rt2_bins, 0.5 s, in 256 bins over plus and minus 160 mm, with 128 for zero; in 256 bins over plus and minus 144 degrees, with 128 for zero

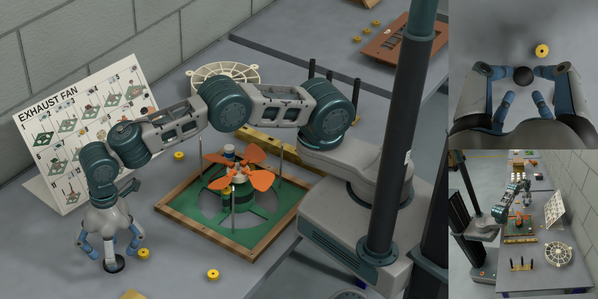R 383 546 846, 0 0 -100, -83 56 0, 60, tips 0 -39 157, 40 0 157, 0 40 157, -40 0 157. Base. Camera -609 1089 2024, 58 -52 -63, -67 -74 0

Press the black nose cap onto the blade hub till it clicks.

0 128 128 110 128 128 128 156 128 128 128 128 128 128 128 128 128 128 128 128 128 128 128
